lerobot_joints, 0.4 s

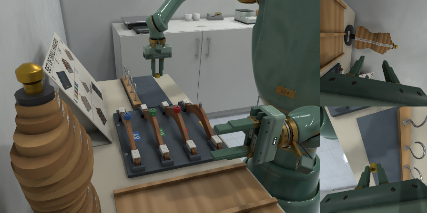R joints 78 102 -104 119 97 -72 -30, 265 -498 85, 0 -1 -100, 94 -34 0, 20. L joints 38 37 -68 111 -35 -52 15, 540 78 189, 93 -36 0, 0 1 100, 52. Torso joints 355. Base. Camera 869 322 487, -53 -70 -49, -80 60 0
{"right_j1.pos": 78.1, "right_j2.pos": 101.8, "right_j3.pos": -103.8, "right_j4.pos": 118.5, "right_j5.pos": 96.7, "right_j6.pos": -71.9, "right_j7.pos": -30.1, "right_grip.pos": 19, "left_j1.pos": 38.1, "left_j2.pos": 36.7, "left_j3.pos": -68.4, "left_j4.pos": 110.9, "left_j5.pos": -34.7, "left_j6.pos": -51.6, "left_j7.pos": 15.2, "left_grip.pos": 47, "t1.pos": 355.1, "forward.pos": 0.0, "left.pos": 0.0, "turn_left.pos": 0.0}

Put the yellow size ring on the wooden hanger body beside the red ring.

{"right_j1.pos": 76.6, "right_j2.pos": 91.2, "right_j3.pos": -97.1, "right_j4.pos": 131.7, "right_j5.pos": 96.2, "right_j6.pos": -83.5, "right_j7.pos": -1.7, "right_grip.pos": 10, "left_j1.pos": 38.1, "left_j2.pos": 36.7, "left_j3.pos": -68.4, "left_j4.pos": 110.9, "left_j5.pos": -34.7, "left_j6.pos": -51.6, "left_j7.pos": 15.2, "left_grip.pos": 47, "t1.pos": 355.1, "forward.pos": 0.0, "left.pos": 0.2, "turn_left.pos": 0.0}
